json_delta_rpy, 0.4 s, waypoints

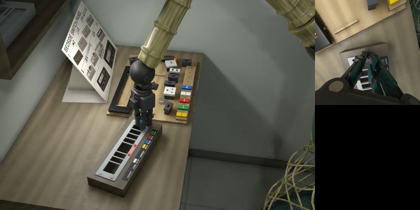R 704 -373 851, 0 0 -100, -28 96 0, 16. Base. Camera 1052 649 1868, -28 -70 -65, -93 36 0

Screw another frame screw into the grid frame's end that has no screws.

{"arm": {"position": {"x": -5.4, "y": 5.5, "z": -0.2}, "rotation": {"roll": -0.2, "pitch": -0.4, "yaw": 50.2}}}
